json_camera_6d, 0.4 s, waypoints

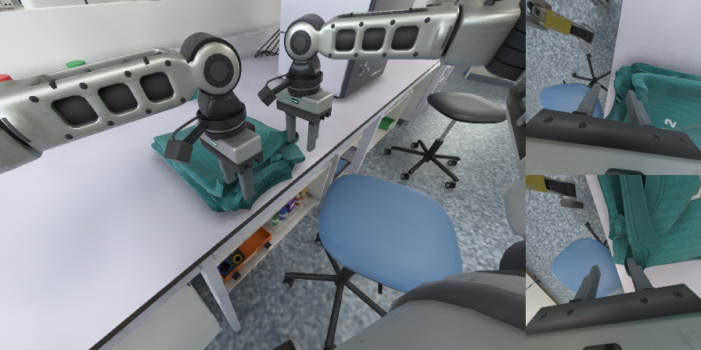R 91 -82 494, 9 72 68, -67 -47 58, 49. L -46 17 393, 8 73 68, -67 -47 58, 47. Base. Head -24 45. Camera 390, 0 -71 -70
{"right": {"position": [0.091, -0.082, 0.494], "rotation": [-0.738, 0.509, -0.444, -0.669, -0.465, 0.579], "gripper": 0.049}, "left": {"position": [-0.046, 0.017, 0.393], "rotation": [-0.738, 0.506, -0.447, -0.670, -0.465, 0.579], "gripper": 0.047}, "base": [0.000, 0.000, 0.000], "head": [-0.419, 0.780]}

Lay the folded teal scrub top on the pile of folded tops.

{"right": {"position": [0.088, -0.088, 0.494], "rotation": [-0.738, 0.509, -0.443, -0.669, -0.465, 0.580], "gripper": 0.045}, "left": {"position": [-0.050, 0.013, 0.394], "rotation": [-0.737, 0.506, -0.448, -0.670, -0.465, 0.578], "gripper": 0.047}, "base": [0.000, 0.000, 0.000], "head": [-0.419, 0.780]}
